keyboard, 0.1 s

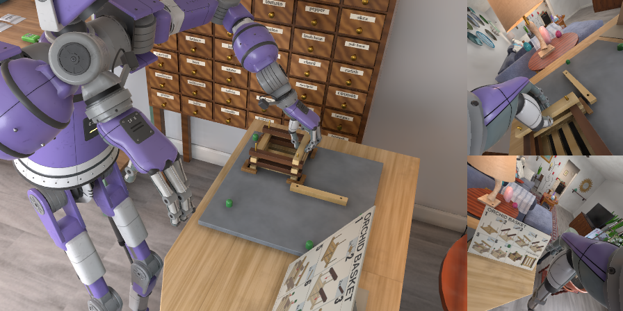R -102 494 523, 0 100 0, 81 0 -59, 96, tips 15 -12 123, 21 106 124, 4 106 125, -13 107 122. L 221 832 1087, 4 100 0, -93 3 36, 15, tips 15 -33 125, 24 -62 125, 6 -62 125, -10 -43 55. Base. Camera 927, 2 63 78, 100 -3 0

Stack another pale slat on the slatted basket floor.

L> r2 z2 thumb 0 2 0 index -1 -2 0 middle 0 -2 0
